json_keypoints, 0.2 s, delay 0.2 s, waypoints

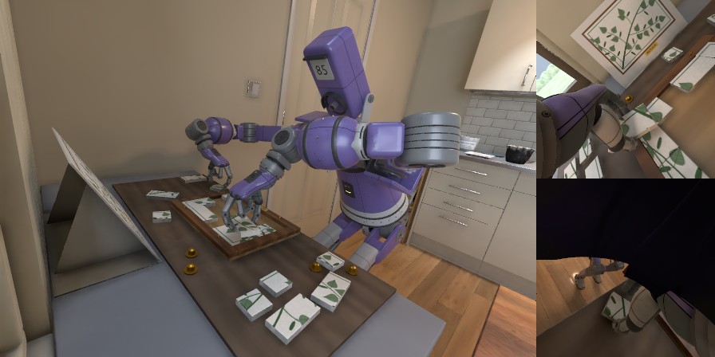R 448 -315 44, 0 0 -100, -56 83 0, 56, tips 15 11 124, 24 82 125, 6 83 125, -10 40 66. L 553 97 84, -1 5 -100, -100 9 1, 45, tips 15 -17 125, 24 -77 125, 7 -77 125, -10 -43 56. Base. Camera 838 597 383, -54 -79 -30, -84 54 11
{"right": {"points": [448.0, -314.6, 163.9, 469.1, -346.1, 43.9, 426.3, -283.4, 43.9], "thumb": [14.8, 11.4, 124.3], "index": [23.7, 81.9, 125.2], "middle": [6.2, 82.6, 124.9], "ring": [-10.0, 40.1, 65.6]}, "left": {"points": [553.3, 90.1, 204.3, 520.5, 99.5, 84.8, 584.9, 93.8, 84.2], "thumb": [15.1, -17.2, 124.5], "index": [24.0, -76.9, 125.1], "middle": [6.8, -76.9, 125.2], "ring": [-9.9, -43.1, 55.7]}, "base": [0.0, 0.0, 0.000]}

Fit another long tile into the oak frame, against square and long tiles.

{"right": {"points": [448.2, -315.6, 164.3, 468.9, -346.7, 44.2, 426.9, -284.1, 44.4], "thumb": [14.9, 11.2, 124.3], "index": [23.7, 81.5, 125.2], "ring": [-10.0, 40.5, 64.9]}, "left": {"points": [527.9, 41.7, 203.8, 506.4, 70.3, 86.6, 545.1, 38.8, 82.4], "thumb": [15.4, -29.2, 123.1], "index": [23.5, -70.8, 124.3], "middle": [6.5, -69.8, 123.1], "ring": [-9.9, -42.7, 56.0]}, "base": [-0.6, 0.3, 0.000]}
